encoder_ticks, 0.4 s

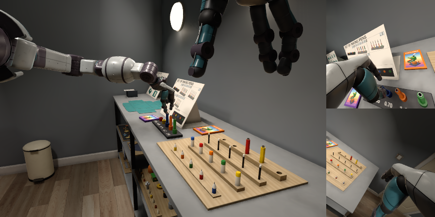R joints 42 108 -3 130 88 -61 43, 545 -408 406, 0 0 -100, 100 0 0, 119, tips 21 -14 152, 30 130 154, 6 130 155. L joints 94 64 -78 104 41 -73 78, 780 424 135, 7 1 -100, -85 -52 -6, 16, tips 21 -33 153, 23 -84 155, 9 -54 93. Torso joints 462. Base. Camera 323 -657 415, 36 90 -23, 93 -37 -2
2530,3280,2009,3529,3052,1357,2541,119,21,-14,152,30,130,154,6,130,155,3120,2780,1164,3229,2510,1217,2938,16,21,-33,153,23,-84,155,9,-54,93,462,0,0,2048

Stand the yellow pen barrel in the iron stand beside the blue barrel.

2530,3280,2008,3530,3052,1357,2542,119,21,-14,152,30,130,154,6,130,155,3153,2674,1150,3217,2501,1134,2982,16,22,-33,153,23,-83,155,9,-54,92,462,0,0,2048
